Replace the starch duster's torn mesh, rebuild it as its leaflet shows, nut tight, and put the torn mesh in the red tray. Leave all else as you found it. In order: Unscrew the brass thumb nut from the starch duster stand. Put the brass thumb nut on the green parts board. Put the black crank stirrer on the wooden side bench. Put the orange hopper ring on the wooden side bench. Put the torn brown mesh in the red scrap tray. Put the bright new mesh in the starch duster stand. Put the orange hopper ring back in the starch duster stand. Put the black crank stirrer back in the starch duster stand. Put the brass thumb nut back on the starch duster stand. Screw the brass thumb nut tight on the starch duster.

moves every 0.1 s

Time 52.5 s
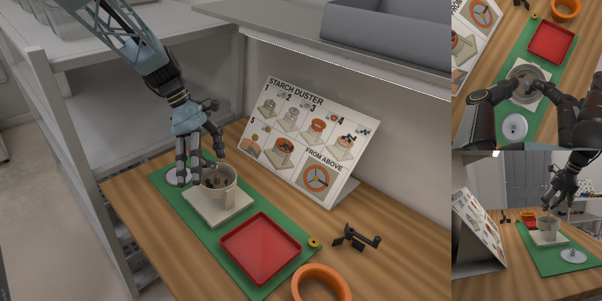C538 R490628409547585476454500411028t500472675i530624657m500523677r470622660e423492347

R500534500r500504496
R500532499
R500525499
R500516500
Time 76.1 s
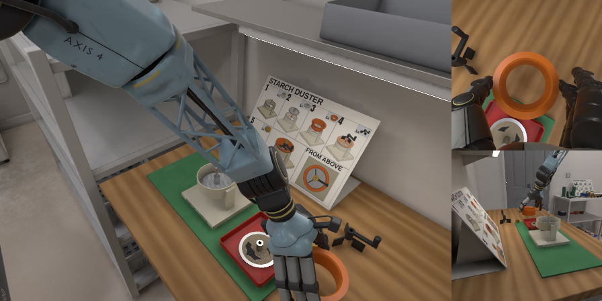C538 R546648338547585476454500411124t500424676i530595676m500571679r470598675e448503319

R473467534
R470469537r500498501
R469472538
R469473538
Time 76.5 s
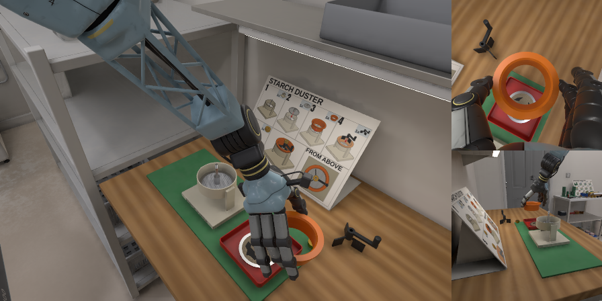C538 R533635354548585476454500411124t500424676i530595676m500571679r470596676e437494323

R469475539
R468477539
R468478540
R468479541
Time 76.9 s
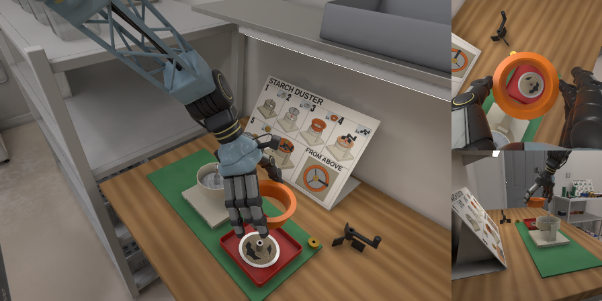C538 R520625371548585476454500411124t500424676i530595676m500571679r470596676e427489327

R467480541
R467482542
R467483542
R467486543
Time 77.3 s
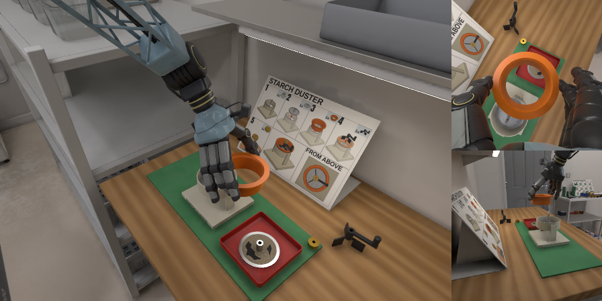C538 R506617389547585476454500411124t500424676i530595676m500571679r470596676e420486333

R467489542
R466492542
R471500536
R477509529
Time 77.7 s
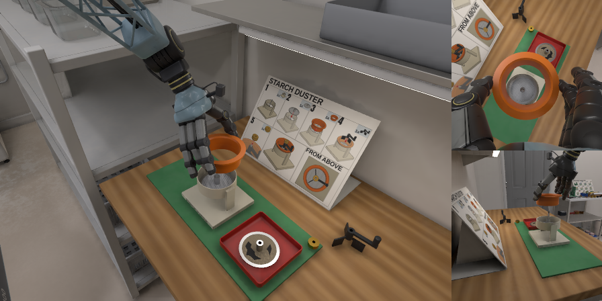C538 R493615405547585475454500411124t500424676i530595676m500571679r470596676e417486339

R487523517
R494531507
R499529501
R500520499
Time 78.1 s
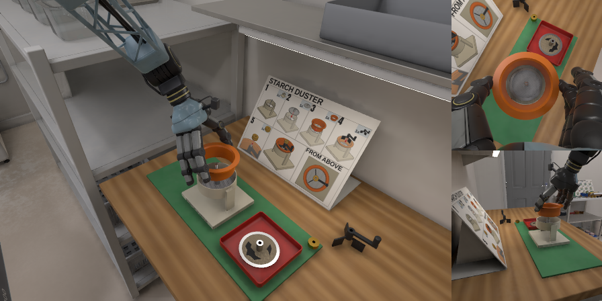C538 R490627408547585475454500411124t500424676i530595676m500571679r470596676e422491346

R500510499
R500503500
hold
hold
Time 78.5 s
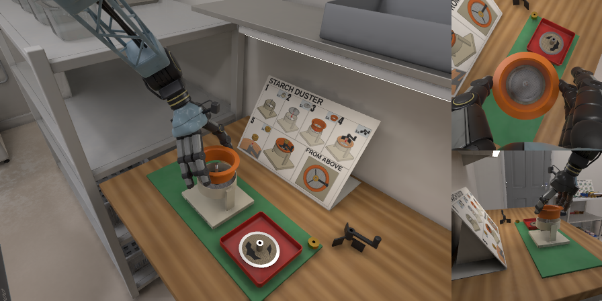C538 R490628408547585476454500411124t500424676i530595676m500571679r470596676e423492347

R500508500
R500515500
R500519500
R499518499
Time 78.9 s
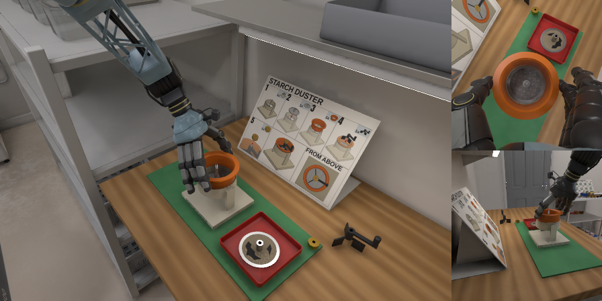C538 R490635408547585476454500411124t500424676i530595676m500571679r470596676e426494349

R499516499
R500513499t500507501m500490501
R500507500t500502501m500497501
R500502500t500499500m500501500
